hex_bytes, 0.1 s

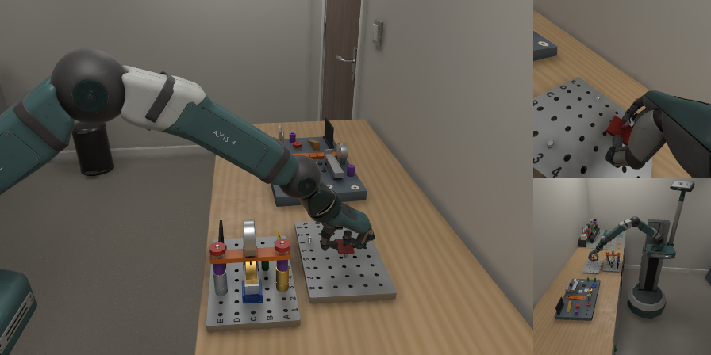R 153 543 708, -5 98 18, 100 4 6, 16, tips 18 25 107, 18 67 108, 6 45 63. Base. Camera 596, -1 46 89, 100 2 0

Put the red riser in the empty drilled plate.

7EE80082B800800800FCA800800800800800800800800800800800800
